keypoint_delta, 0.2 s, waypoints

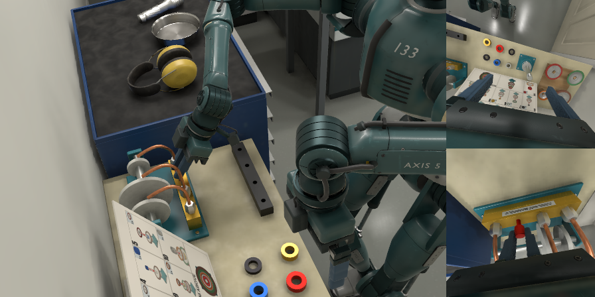R -197 911 827, -51 85 -16, 29 0 -96, 18. L 74 658 429, 0 100 0, 33 0 -94, 110. Base. Camera 997, -7 71 70, 100 10 0

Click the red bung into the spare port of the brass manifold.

R500511500505499483494499517
